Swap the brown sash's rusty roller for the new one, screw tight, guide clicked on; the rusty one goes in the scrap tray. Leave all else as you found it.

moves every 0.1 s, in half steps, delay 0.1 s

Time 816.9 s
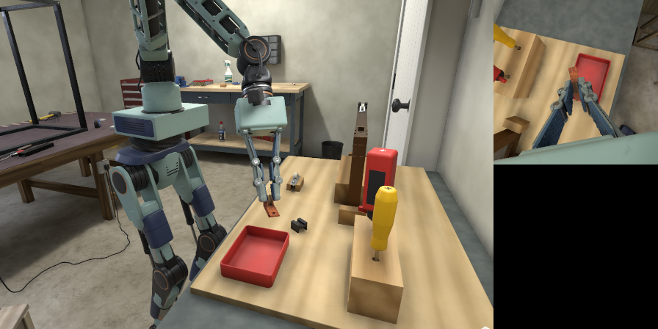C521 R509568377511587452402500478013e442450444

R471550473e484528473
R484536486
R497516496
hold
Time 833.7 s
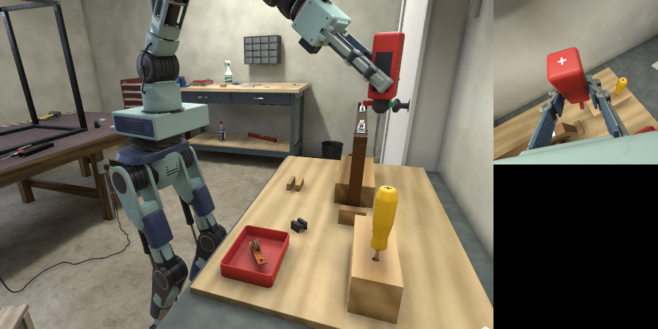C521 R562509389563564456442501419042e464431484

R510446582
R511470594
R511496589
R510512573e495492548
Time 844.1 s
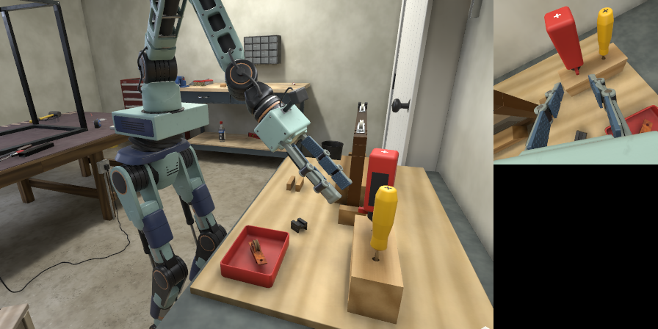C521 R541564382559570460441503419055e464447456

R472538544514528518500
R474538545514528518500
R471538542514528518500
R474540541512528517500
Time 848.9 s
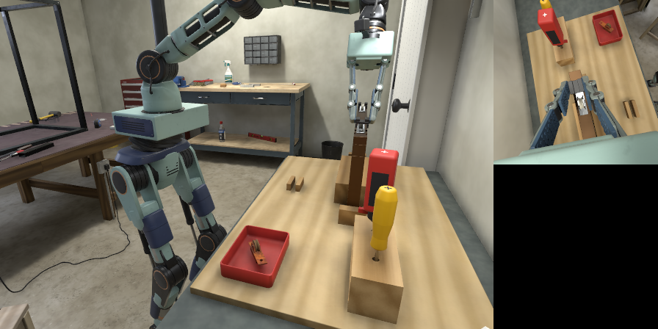C521 R567536416484587453406500533028e501463489

hold
R500508500500502500500
R498516499
R498518499
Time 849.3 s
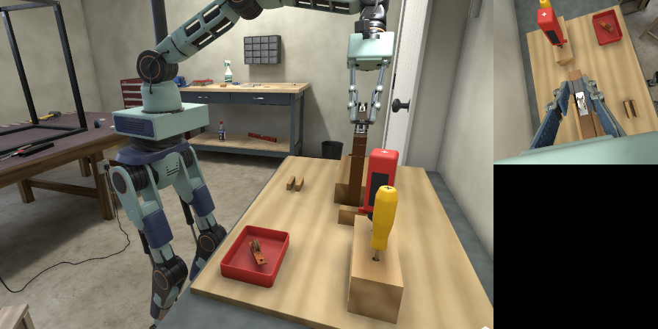C521 R567537416483587454406500534028e502464489

R500514500
R500514500
R500518500
R500524500
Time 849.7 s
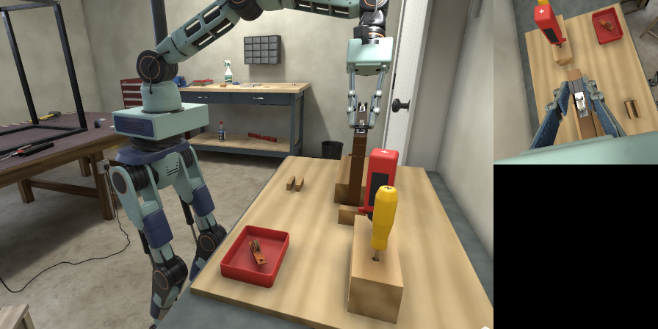C521 R567538416483587453406500534028e502465489

R500528500
R500528500
hold
hold
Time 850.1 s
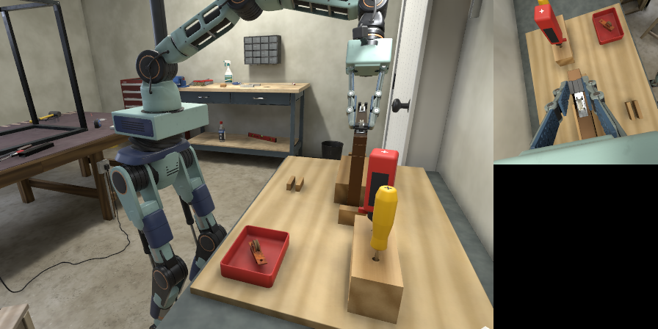C521 R567539416484586452406501534028e502464490

R500520500
R500510500
R500504500
R500498500
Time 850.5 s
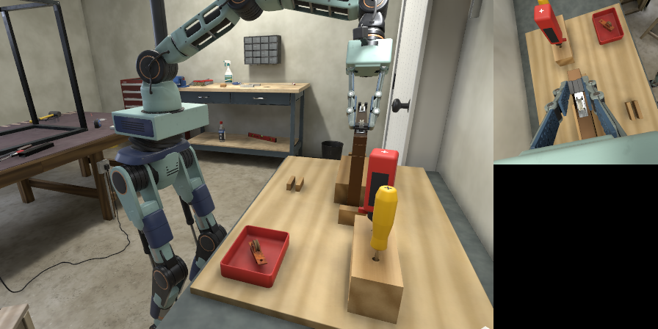C521 R567539416483587453406500534028e502465489

R501496498
R500496500
hold
hold
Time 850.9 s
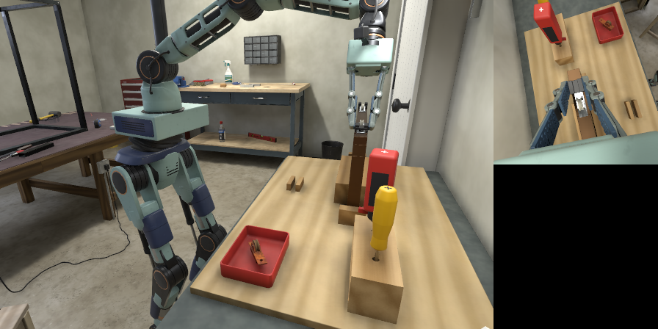C521 R567539416483587454406500534028e502464489

R500496500500500500527
hold
hold
hold
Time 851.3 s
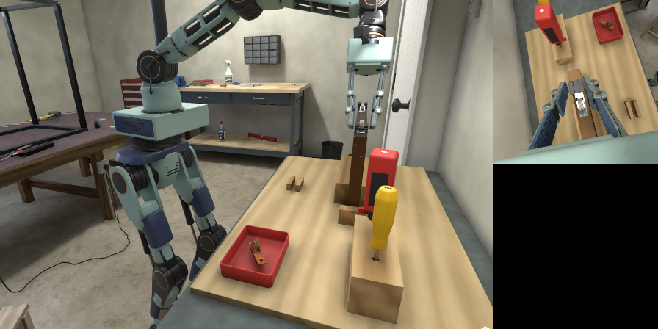C521 R567538416483587454406500534047e502464489

hold
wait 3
R500498500
R500484500
R496470503
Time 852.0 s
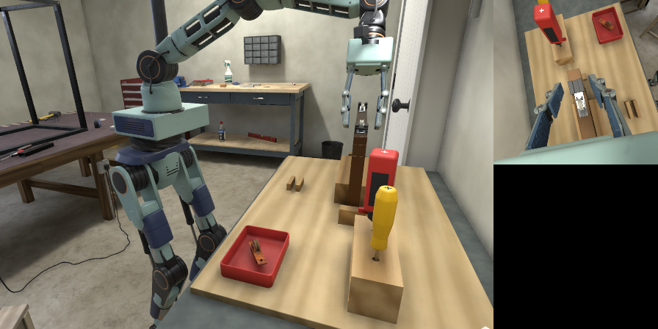C521 R567538416483587454406500534055e502464489

R477456511
R455448521e466438535
R437450530e453424544
R427460537500502500500
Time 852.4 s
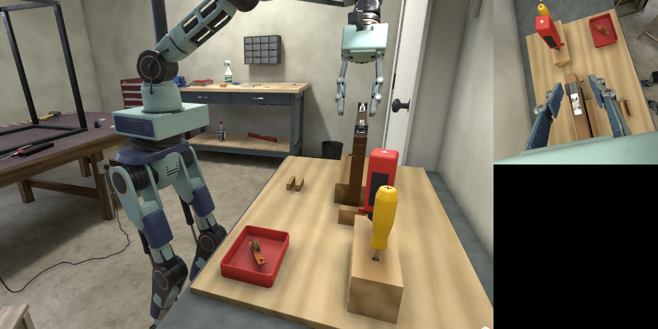C521 R560528419484587454406500534055e494452495

R432468532
R443474526
R459482521
R474488512
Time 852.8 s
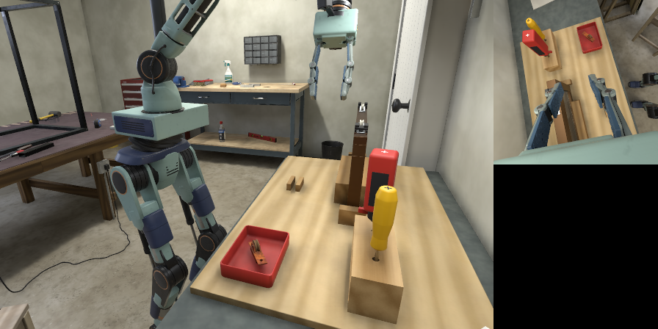C521 R546522426484587453406501534055e483439502

R489494506
hold
hold
hold
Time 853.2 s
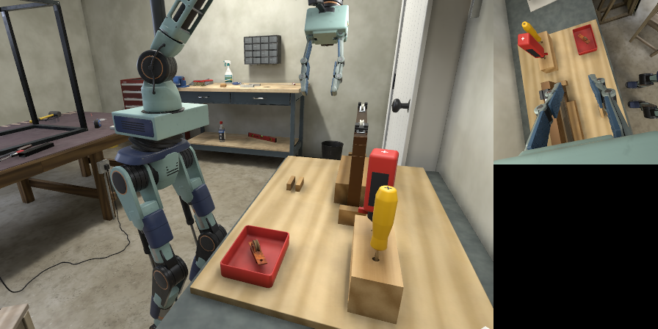C521 R544520427483587454406501534055e482438502

hold
hold
hold
hold
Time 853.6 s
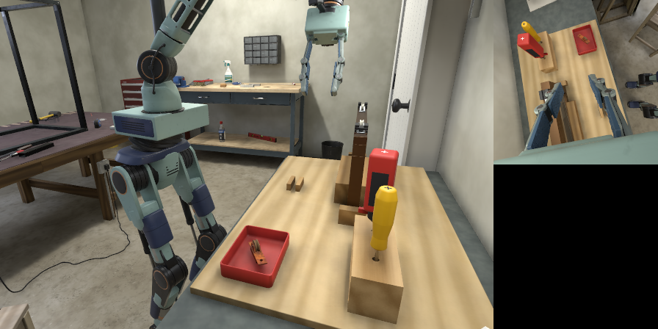C521 R544520427483587454406500535055e482439502

hold
hold
hold
hold
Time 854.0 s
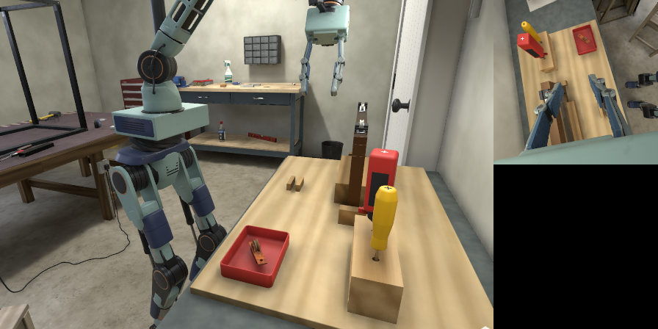C521 R544520427483587454406500535055e482439502

done
